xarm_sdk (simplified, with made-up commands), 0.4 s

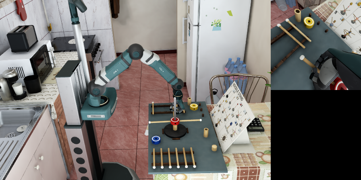R 536 106 92, -60 -2 -80, 80 2 -60, 0, tips 19 37 105, 19 54 108, 7 45 63. Base. Camera 530 -1475 1192, -13 86 -50, 99 11 -8
arm.set_servo_cartesian([535.9, 106.0, 92.2, -143.1, 0.1, 91.7])
arm.set_gripper_position(0)
arm.move_thumb(19.0, 36.5, 105.5)
arm.move_index(19.1, 54.3, 108.1)
arm.move_middle(6.7, 44.8, 62.9)
base.move(0.0, 0.0, 0.0)

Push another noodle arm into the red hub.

arm.set_servo_cartesian([535.7, 109.7, 92.2, -143.0, 0.0, 91.5])
arm.move_thumb(20.2, 56.5, 94.0)
arm.move_index(24.1, 33.3, 89.1)
arm.move_middle(6.7, 44.3, 63.5)
base.move(0.0, 0.0, -0.1)
